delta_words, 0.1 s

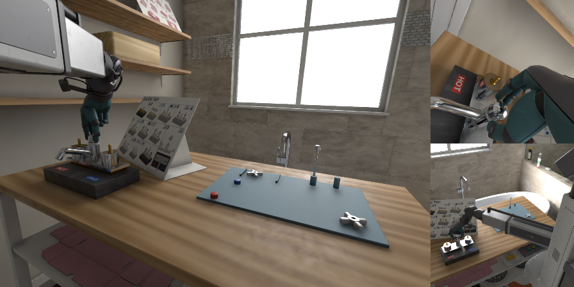R -374 132 633, 1 100 0, -70 1 72, 36, tips 15 22 122, 24 73 123, 7 73 123, -8 31 78, -18 32 70. Base. Camera 273, 1 22 98, 100 -3 0

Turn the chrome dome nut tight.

R up 1 away 1 tipnear 1 ccw 26 close 4t500502500i500495500m500498500r500500500l500500501 B500500500
